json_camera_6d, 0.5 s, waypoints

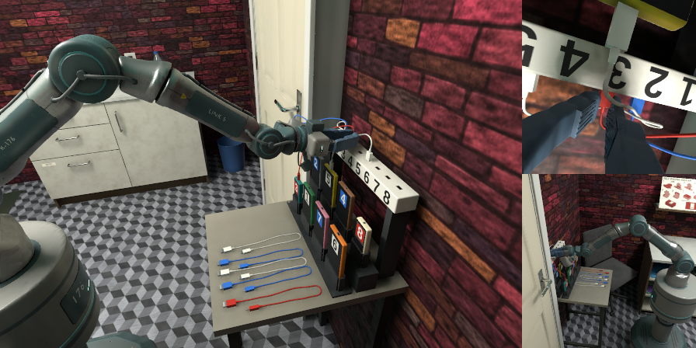R 239 -100 789, 93 -9 35, -34 -49 80, 13. Base. Camera 1360, -6 -85 -52
{"arm": {"position": [0.239, -0.100, 0.789], "rotation": [-0.101, 0.866, 0.490, -0.342, -0.493, 0.800], "gripper": 0.013}, "base": [0.000, 0.000, 0.000]}

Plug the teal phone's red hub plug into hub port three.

{"arm": {"position": [0.238, -0.098, 0.789], "rotation": [-0.093, 0.865, 0.492, -0.343, -0.492, 0.800], "gripper": 0.028}, "base": [0.000, 0.000, 0.000]}
